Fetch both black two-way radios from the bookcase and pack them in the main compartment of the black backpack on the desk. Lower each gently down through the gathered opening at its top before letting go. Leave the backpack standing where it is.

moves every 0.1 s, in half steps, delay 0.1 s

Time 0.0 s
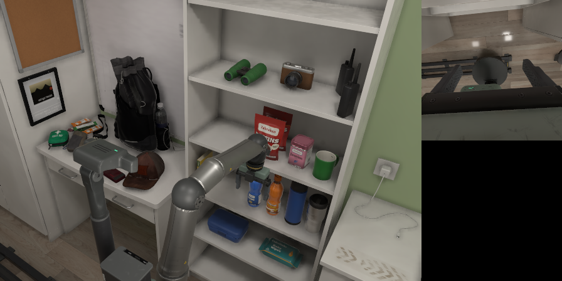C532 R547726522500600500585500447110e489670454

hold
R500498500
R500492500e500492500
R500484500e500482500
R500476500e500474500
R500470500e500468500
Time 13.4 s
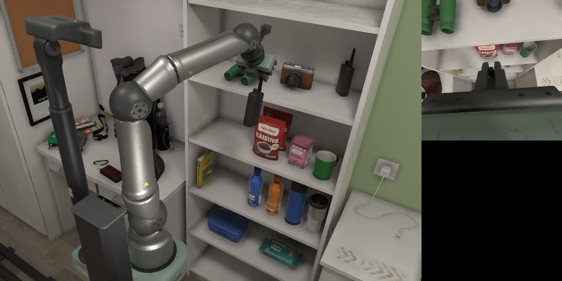C532 R545606528536573557585500447009e454588443

B500559500
B500563501
B500566501
B500568500
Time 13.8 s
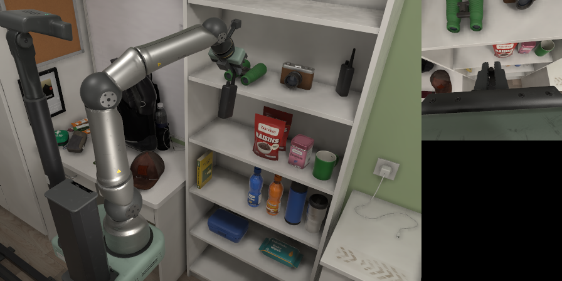C532 R523606542536573557585500447009e432588457

B500570500
B500571500
B501571501
B501570501
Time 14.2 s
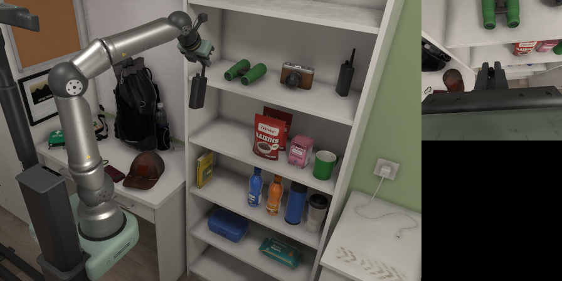C532 R497606558536573557585500447009e406588473

B500568500
B500566500
B500563501
B500560501
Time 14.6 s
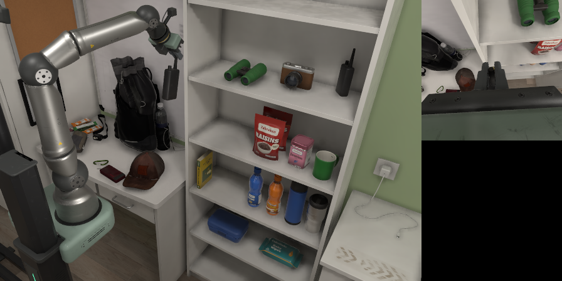C532 R471606575536573558585500447009e380588489

B500556500
B501551500
B501546500
B500540500
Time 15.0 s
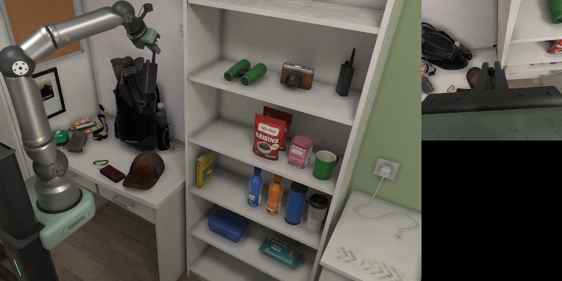C532 R449606588536573558585500447009e359588503

B500534500
B500527501
B500520501
B500513500
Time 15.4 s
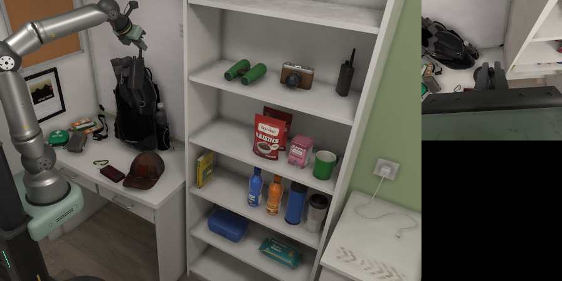C532 R436606597536573558585500447009e345588511

B500506500
hold
hold
R493498518502498500500
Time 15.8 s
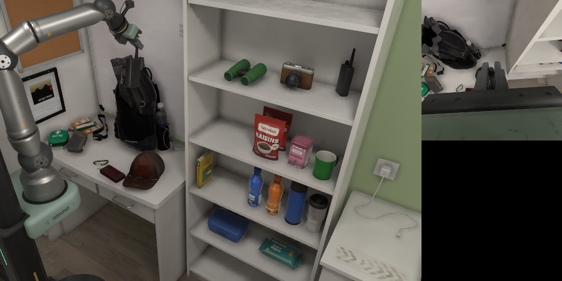C532 R433606599536573558585500447009e342588513

R486498541504496498500
R480498567506494498500
R473496586508492496500
R469496600508490494500
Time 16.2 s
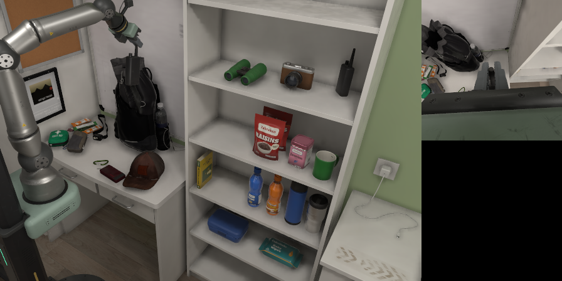C532 R431606607535571561586500450009e344588515

R468496604510490495500
R468496604510490495500
R466496604510490495500
R466496604512490495500
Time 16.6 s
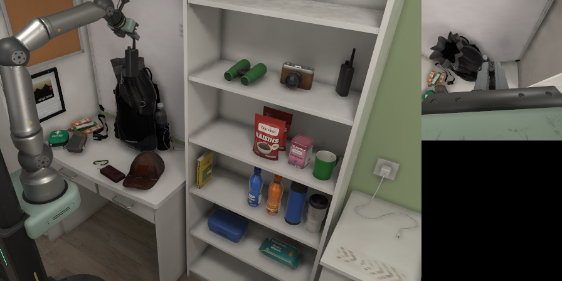C532 R424605630533566568590500456009e349588522

R468496604512488495500
R468494604510488495500
R466494604510490495500
R465496602510490497500
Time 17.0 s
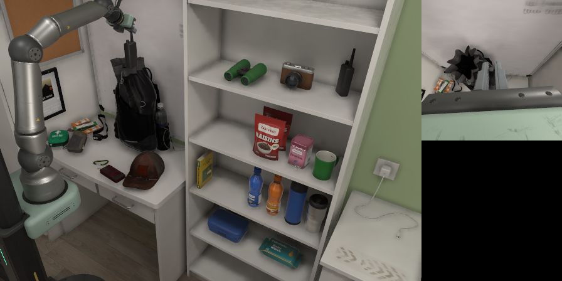C532 R416604653529559575593500464009e355590532

R467498598510492497500
R471500594508494498500
R471500590506494498500
R472502582
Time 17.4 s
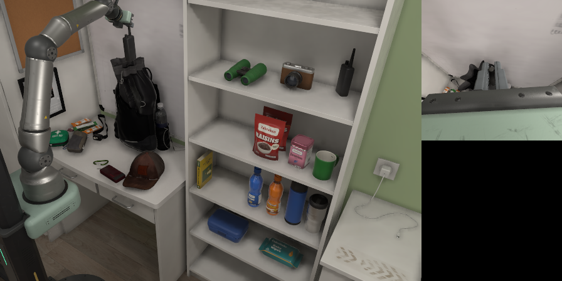C532 R409604675526554580595500470009e360594547

R474504578
R476508573
R480516569
R485532547
